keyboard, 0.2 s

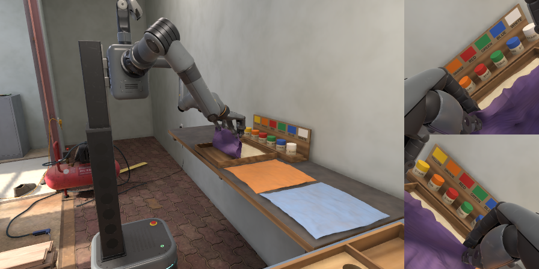R 161 291 1129, 24 96 11, 83 -26 49, 0, tips 17 40 124, 24 53 124, 6 50 126, -14 43 56. L 99 295 1291, 25 96 8, -91 26 -32, 0, tips 16 -37 124, 24 -53 126, 6 -51 125, -14 -43 56. Base. Camera 1218, 0 25 97, 100 1 0

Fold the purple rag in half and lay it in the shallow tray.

R> d3 f2 w1 L> d3 f2 w1
